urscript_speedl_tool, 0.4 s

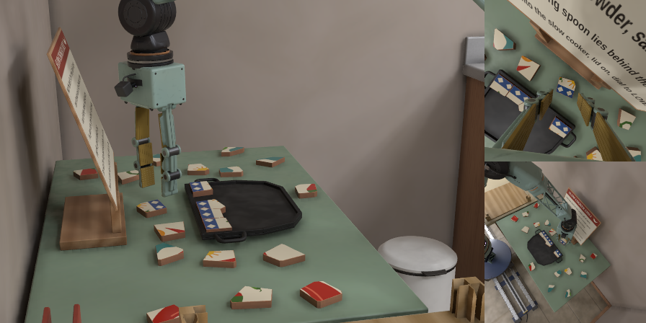R -179 474 1380, 1 100 0, -67 0 74, 67. Base. Camera 539, 0 30 95, 100 1 0

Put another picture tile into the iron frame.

speedl(in_tool([0.025, -0.003, 0.014, 0.00, -0.01, 0.25]), a=5)
rq_move(158)
set_base([0.000, 0.000, 0.000])
